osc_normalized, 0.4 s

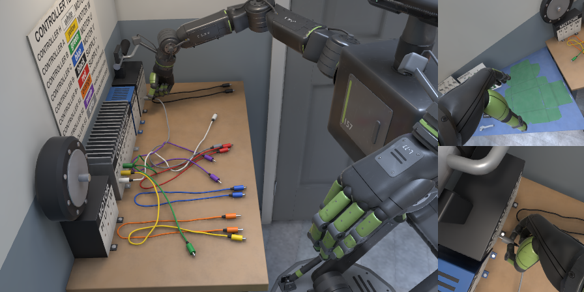R 515 -568 909, 47 41 -78, -20 -81 -55, 1, tips 17 35 106, 18 58 108, 7 45 63, -10 43 55, -22 42 51. L 328 333 1233, 0 0 -100, -100 0 0, 96, tips 15 12 123, 21 -106 124, 4 -106 125, -13 -107 122, -28 -104 102. Base. Camera 579 612 1634, -19 -76 -63, -96 26 -2

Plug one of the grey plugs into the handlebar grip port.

[-0.093, 0.018, 0.000, 0.008, 0.018, 0.028, 1.00, -0.002, -0.037, 0.026, -0.013, 0.030, 0.030, 0.000, 0.000, 0.000, 0.000, 0.000, 0.000, -0.003, 0.007, -0.002, 0.005, -0.001, -0.001, 0.000, 0.000, 0.000, -1.00, 0.000, 0.000, 0.000, 0.000, 0.000, 0.000, 0.000, 0.000, 0.000, 0.000, 0.000, 0.000, 0.000, 0.000, 0.000, 0.000, 0.000, 0.000]
